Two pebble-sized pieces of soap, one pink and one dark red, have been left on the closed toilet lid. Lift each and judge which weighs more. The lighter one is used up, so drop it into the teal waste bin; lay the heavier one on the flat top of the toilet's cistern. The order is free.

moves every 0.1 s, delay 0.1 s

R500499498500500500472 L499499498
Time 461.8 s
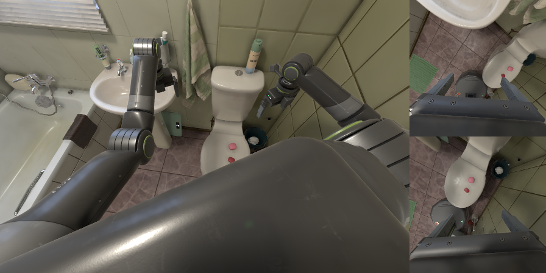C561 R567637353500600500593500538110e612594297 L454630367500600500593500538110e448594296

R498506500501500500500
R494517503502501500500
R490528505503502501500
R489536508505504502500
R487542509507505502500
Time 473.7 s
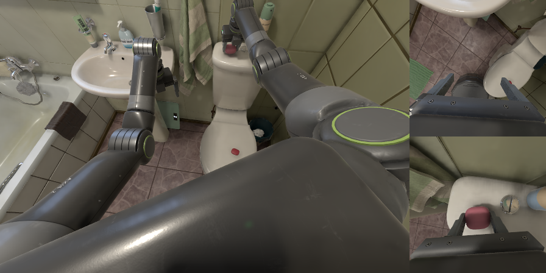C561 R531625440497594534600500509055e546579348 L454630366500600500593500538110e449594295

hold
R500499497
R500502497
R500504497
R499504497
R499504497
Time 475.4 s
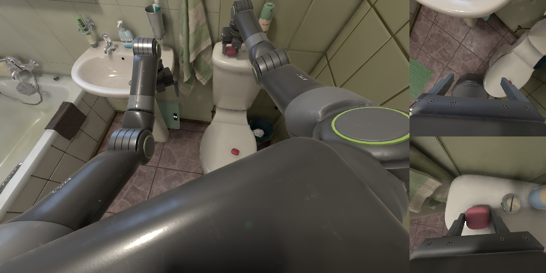C561 R531627440497594534600500508071e546579348 L454630366500600500593500538110e449594295

hold
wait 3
R500486497
R500472495
R502465485
R503467472
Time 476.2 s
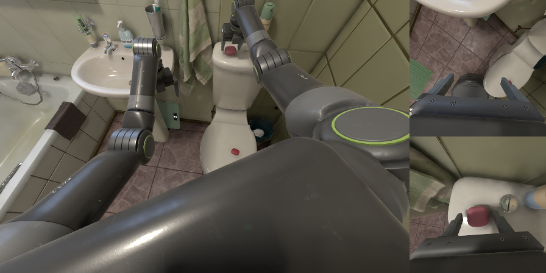C561 R531621439497594534600500508071e547579348 L454630366500600500593500538110e449594295

R506480459499501500500
R508495449498503500500
R508510446496505500500
R507520449495507501500
R506530453495507501500
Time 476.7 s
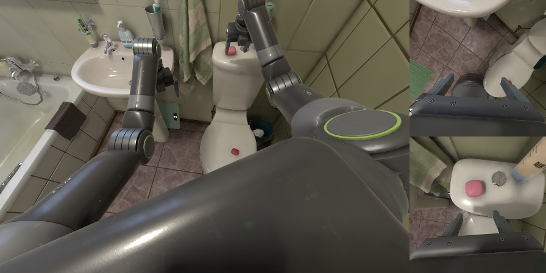C561 R534614417498595532600500504071e560594339 L454630367500600500593500538110e449594296

R506536456495507501500
R506540459495507501500
R506541462495507501500
R505542464495508501500
R505542465495508501500
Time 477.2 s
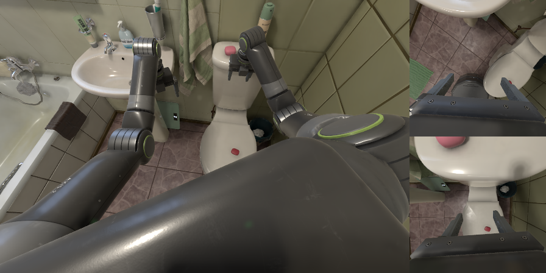C561 R537634394500597524599502490071e568610322 L454630367500600500593500538110e449593296

R505543466495507501500
R504543467496507501500
R504544468496507500500
R504545469495507500500
R504545469495507501500
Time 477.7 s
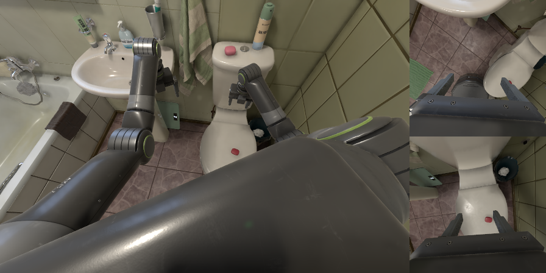C561 R539658376502599515597502476071e570622304 L454630367500600500593500538110e449593296

R504545469496507501500
R504544470496507501500
R504545470496507501500
R504545471496507501500
R504545471496506500500
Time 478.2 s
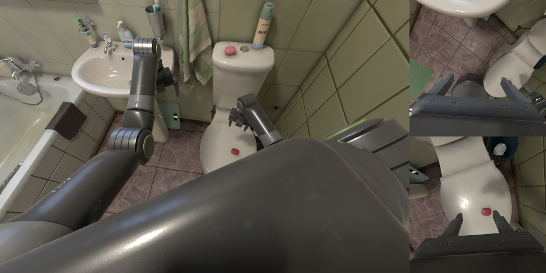C561 R541684360501600507593502462071e568629288 L454630367500600500593500538110e449593296

R504542473496506500500
R503537476497505501500
R503530481
R502522485
R501511492
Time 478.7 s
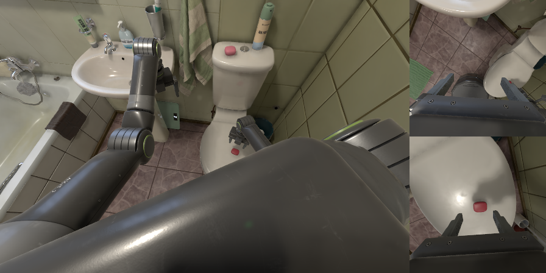C561 R543706346500600500589500454071e564632279 L454630367500600500593500538110e449593296

hold
hold
hold
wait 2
R499499501
hold
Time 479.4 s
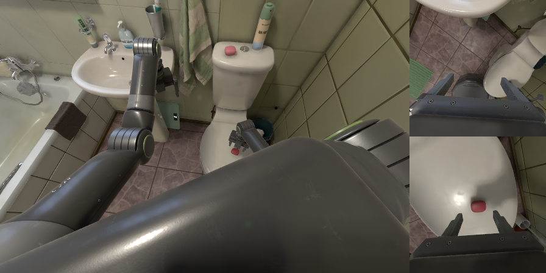C561 R543710345500600500589500454071e564632278 L454630367500600500593500538110e449593296

R500499500
hold
hold
R500510499
R501521498
R500527498
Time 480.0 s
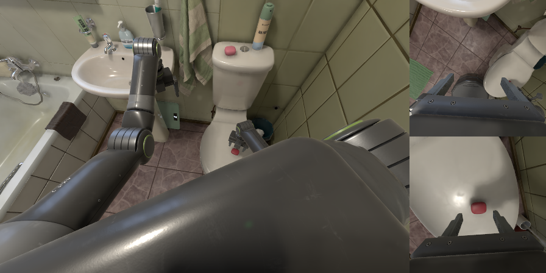C561 R543714345500600500589500454071e563632279 L454630367500600500593500538110e449593296

R500528499
R500524499
R500517499
R500509499
hold
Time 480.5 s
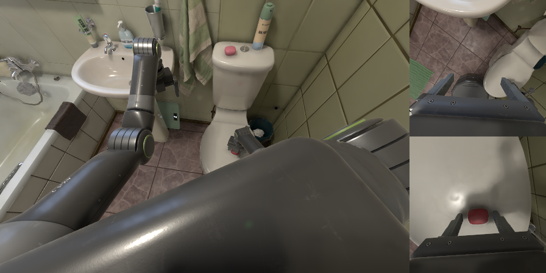C561 R544726344500600500589500454071e558632284 L454630367500600500593500538110e449593296

hold
hold
R500499499500500500472
hold
hold
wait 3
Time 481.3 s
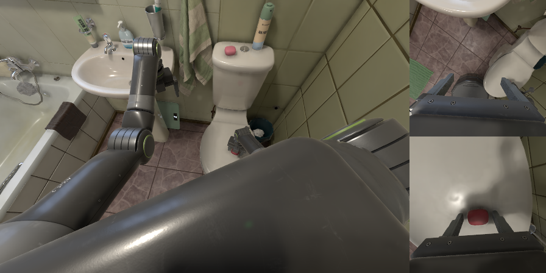C561 R544726345500600500589500454061e558632284 L454630367500600500593500538110e449593296

hold
hold
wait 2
R499489499
R499480499
R500474498
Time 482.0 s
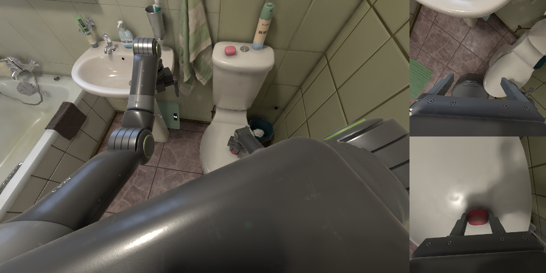C561 R543723345500600500589500454048e560632282 L454630367500600500593500538110e449593296

R501473498
R500476499
R500481499
R499489499
R499496499
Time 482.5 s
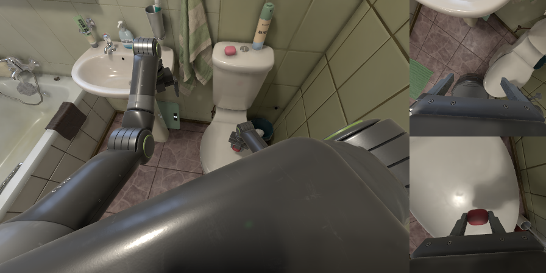C561 R544712344500600501589500454048e564632278 L454630367500600500593500538110e449593296

hold
R500499499
hold
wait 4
R510497507501500499500
R522495516502500499500
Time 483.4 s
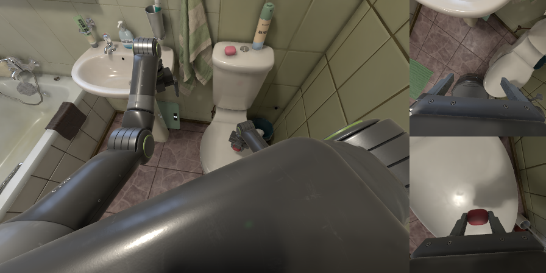C561 R545711346501600501589500454048e565632279 L454630367500600500593500538110e449593296

R531493525505500498500
R537491530509500496500
R541489533511499495500
R543488534511499495500
R543488536511499495500
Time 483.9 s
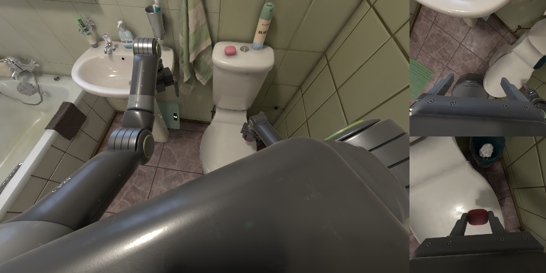C561 R566706362508598516589500455048e577627286 L454630367500600500593500538110e449593296

R542487536512499494500
R541486536512499494500
R541484537511499495500
R540483538511500495500
R539482538512500495500
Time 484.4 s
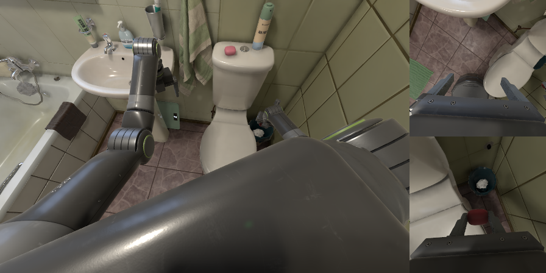C561 R588700380516593534590500456048e584621293 L454630367500600500593500538110e449593296

R537480538512499494500
R535479538511499494500
R533476540511499495500
R529473541511499495500
R523472538508500496500
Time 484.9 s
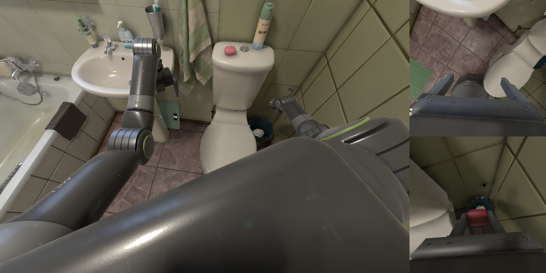C561 R608689402524581553591500458048e587613305 L454630367500600500593500538110e448593296

R516473533505500497500
R510476526503500498500
R505481519
R501488509
R499494501
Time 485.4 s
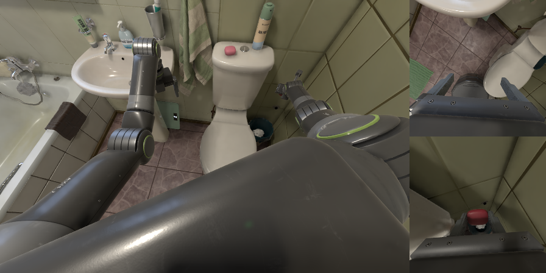C561 R616677418527576559591500458048e583603321 L454630367500600500593500538110e448594296

hold
hold
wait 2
R498497496
R498497495
hold
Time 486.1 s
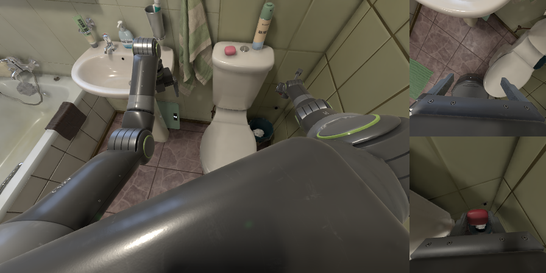C561 R616677418527577558591500458048e583603321 L454630367500600500593500538110e449594296

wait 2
R499498498
R499500498e496501505 L499502498
R499503498e497504504 L499505498e499503502
R499507498e497508504 L500509498e499507502
R499511498e497512504 L500512499e499510502
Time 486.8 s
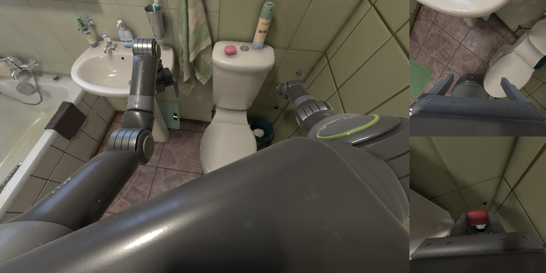C561 R616677417527576558591500458048e584603321 L454630367500600500593500538110e448594296

R499514498e497515503 L500515498e499513502
R499516498e497517504 L499517498e499516502
R499519498e495517506 L500521498e499517502
R499522498e492517509 L500524499e499518501
R499521498e493517507 L500523499e499518502
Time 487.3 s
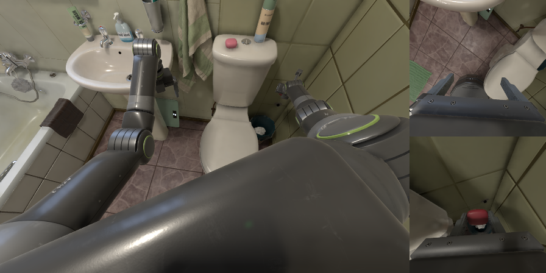C561 R616678417527576558591500458048e582604322 L454631367500600500593500538110e449595296

R499519498e495518505 L499520498e499518502
R499517497e497519503 L499518498e499518502
R499517497e498518503 L499518498e499517502
R499517498e497518504 L500519499e499517502
R499518498e497519504 L500520499e499518502
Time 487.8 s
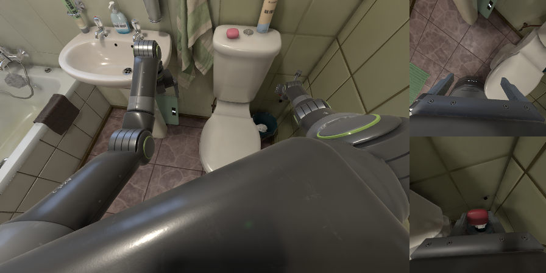C561 R616679417527576558591500458048e582604323 L454632367500600500593500538110e448595296

R499518498e497519504 L500520499e499518502
R499519498e496519504 L500520498e499518502
R499517498e498519503 L499519498e499518502
R499518498e497519503 L499520498e499518502
R499517498e498519502 L500519499e499518502
